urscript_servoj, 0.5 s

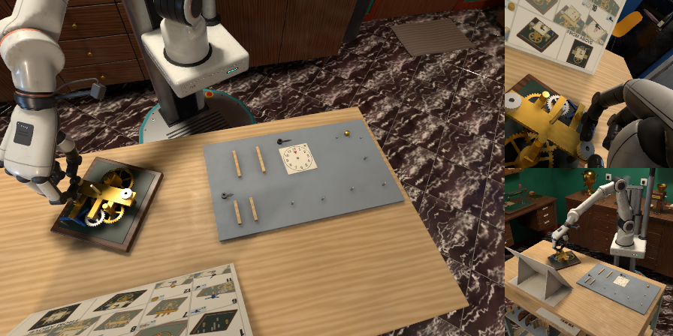R joints 56 9 115 12 22 -29, 423 -466 67, 1 0 -100, 67 -74 1, 1, tips 11 50 154, 36 81 156, 9 64 102, -14 59 91, -31 58 81. Torso joints 391. Base. Camera 870 -300 661, -38 30 -87, 55 83 5
servoj([0.9829, 0.1610, 2.0050, 0.2041, 0.3904, -0.4998])
rq_move(254)
set_thumb([0.011, 0.050, 0.154])
set_index([0.036, 0.081, 0.156])
set_middle([0.009, 0.064, 0.102])
set_ring([-0.014, 0.059, 0.091])
set_little([-0.031, 0.058, 0.081])
set_torso([0.391])
set_base([0.000, 0.000, 0.0000])

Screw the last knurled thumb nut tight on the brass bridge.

servoj([0.9819, 0.1613, 2.0090, 0.2045, 0.3880, -0.5001])
rq_move(255)
set_thumb([0.024, 0.050, 0.152])
set_index([0.026, 0.081, 0.154])
set_middle([0.009, 0.064, 0.101])
set_little([-0.030, 0.058, 0.080])
set_base([0.000, 0.000, -0.0002])
